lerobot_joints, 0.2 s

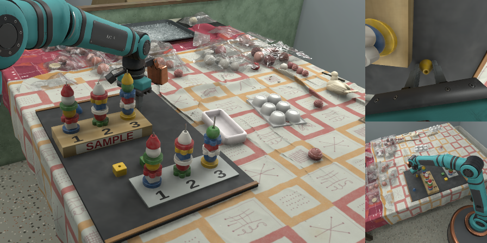R joints -48 20 94 0 66 15, 578 572 21, 0 0 -100, -54 84 0, 31. Camera 337 -487 636, 31 80 -52, 94 -33 7
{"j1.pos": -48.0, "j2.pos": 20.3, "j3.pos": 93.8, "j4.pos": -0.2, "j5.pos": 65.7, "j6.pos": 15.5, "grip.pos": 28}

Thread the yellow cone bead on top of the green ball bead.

{"j1.pos": -47.6, "j2.pos": 19.2, "j3.pos": 92.1, "j4.pos": -0.2, "j5.pos": 68.4, "j6.pos": 15.1, "grip.pos": 21}
